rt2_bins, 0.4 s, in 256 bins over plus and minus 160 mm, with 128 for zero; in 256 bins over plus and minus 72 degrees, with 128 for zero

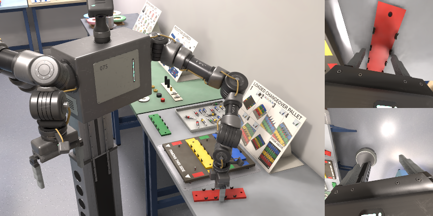R 453 -446 462, 0 0 -100, 0 -100 0, 110. L 507 203 21, 0 0 -100, 78 -63 0, 74. Base. Camera 1224 -798 1107, -63 60 -49, 69 72 -1

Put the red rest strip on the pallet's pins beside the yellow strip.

0 128 128 128 128 128 128 0 128 128 124 128 128 128 83 128 128 128
